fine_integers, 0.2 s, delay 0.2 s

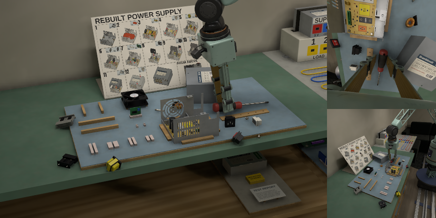R 784 403 48, -7 -14 -99, 90 -44 0, 44. Base. Camera -223 1558 816, 67 -59 -46, -67 -74 -3
78396,40328,4806,25908,16150,-2028,4396,0,0,0

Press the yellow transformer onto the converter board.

78420,40353,9910,25969,16190,-1882,4396,8,10,-1
